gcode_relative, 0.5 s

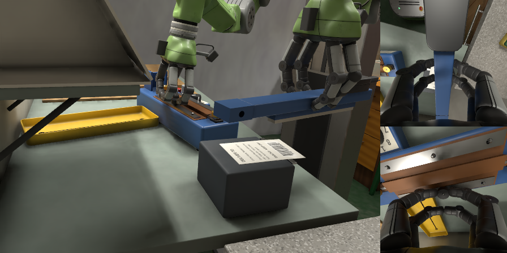R 571 80 74, 17 -3 -99, 20 98 0, 17, tips 19 -17 130, 18 16 131, -18 7 127, -18 -7 127. L 482 396 160, 0 0 -100, 1 100 0, 29, tips 18 22 146, 18 -23 146, -18 -23 146, -18 22 146. Base. Camera 927 731 292, -50 -79 -35, -85 52 5

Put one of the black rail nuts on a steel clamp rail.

T1 G91 G1 X-13.5 Y-12.2 Z0.2 A-0.2 B0.0 C-63.3 S2.6
T1 M100 (thumb) 0.0 -0.5 0.9
T1 M100 (index) 0.0 -1.3 -1.1
T2 G91 G1 X0.3 Y0.1 Z-0.2 A0.0 B0.0 C0.0 S14.2
